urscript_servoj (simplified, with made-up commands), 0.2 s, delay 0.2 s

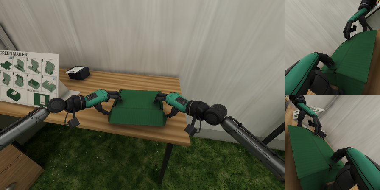R joints 37 45 -28 114 59 -36 -12, 588 -94 845, 45 35 -82, 56 61 57, 72, tips 15 3 124, 23 90 125, 6 91 125, -10 41 66, -21 39 60. L joints 47 56 -36 105 97 -32 -41, 602 142 846, 40 -40 -82, -47 68 -56, 72, tips 15 -3 125, 24 -90 125, 6 -90 126, -10 -40 66, -21 -39 59. Torso joints 149. Base. Head 0 21. Camera 205 0 1202, 81 0 -59, 0 -100 0
right: servoj([0.6416, 0.7771, -0.4821, 1.9982, 1.0324, -0.6292, -0.2099])
right: rq_move(63)
right: set_thumb([0.015, 0.003, 0.124])
right: set_index([0.023, 0.090, 0.125])
right: set_middle([0.006, 0.091, 0.125])
right: set_ring([-0.010, 0.041, 0.066])
right: set_little([-0.021, 0.039, 0.060])
left: servoj([0.8240, 0.9767, -0.6361, 1.8240, 1.6932, -0.5618, -0.7133])
left: rq_move(63)
left: set_thumb([0.015, -0.003, 0.125])
left: set_index([0.024, -0.090, 0.125])
left: set_middle([0.006, -0.090, 0.126])
left: set_ring([-0.010, -0.040, 0.066])
left: set_little([-0.021, -0.039, 0.059])
set_torso([0.149])
set_base([0.000, 0.000, 0.0000])
set_head([-0.0011, 0.3750])

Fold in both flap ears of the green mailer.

right: servoj([0.6223, 0.7707, -0.4811, 1.9920, 1.0417, -0.5873, -0.2268])
right: set_middle([0.007, 0.091, 0.125])
right: set_ring([-0.010, 0.041, 0.067])
left: servoj([0.7808, 0.9553, -0.6052, 1.8124, 1.7533, -0.5344, -0.7787])
left: set_middle([0.006, -0.090, 0.125])
set_base([0.000, 0.000, 0.0001])
set_head([0.0017, 0.3776])
